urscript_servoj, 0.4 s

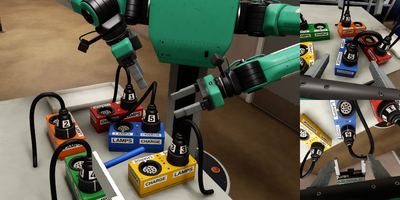R joints 117 38 -110 97 -45 68 -60, 568 -93 221, -15 47 -87, -95 -31 0, 76. L joints 107 43 -120 116 -34 8 -56, 548 10 143, 20 -88 -44, -98 -22 0, 90. Torso joints 583. Camera 1326 69 567, -87 -15 -47, -20 98 5
servoj([2.0391, 0.6594, -1.9284, 1.6972, -0.7824, 1.1814, -1.0391]) # right
rq_move(79) # right
servoj([1.8605, 0.7472, -2.0861, 2.0333, -0.5860, 0.1430, -0.9832]) # left
rq_move(46) # left
set_torso([0.583])

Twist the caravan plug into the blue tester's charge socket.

halt
